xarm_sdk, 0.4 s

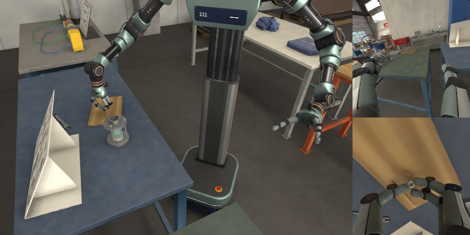R 356 -544 43, 0 0 -100, 6 100 0, 4, tips 0 -13 129, 12 12 131, -12 5 130. L 468 380 248, 91 -40 -7, -41 -87 -28, 126, tips 0 75 145, 12 -74 147, -12 -74 147. Base. Camera 1235 228 808, -75 -29 -60, -36 93 0
right.set_servo_cartesian([356.0, -543.5, 43.0, 180.0, 0.1, 176.7])
right.set_gripper_position(27)
right.move_thumb(0.0, -12.7, 129.2)
right.move_index(11.5, 11.6, 131.1)
right.move_middle(-11.5, 5.3, 129.5)
left.set_servo_cartesian([467.5, 380.2, 247.7, -104.4, -73.3, -100.0])
left.set_gripper_position(850)
left.move_thumb(0.0, 75.2, 145.4)
left.move_index(11.5, -74.1, 146.5)
left.move_middle(-11.5, -74.1, 146.5)
base.move(0.0, 0.0, 0.0)

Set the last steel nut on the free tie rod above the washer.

right.set_servo_cartesian([376.6, -497.8, 79.1, 179.7, -1.7, 137.7])
right.set_gripper_position(0)
right.move_thumb(0.0, -10.0, 127.6)
right.move_index(11.5, 6.8, 129.0)
right.move_middle(-11.5, 5.2, 129.6)
left.set_servo_cartesian([467.6, 380.4, 247.6, -104.4, -73.4, -100.0])
base.move(0.0, 0.1, 0.0)
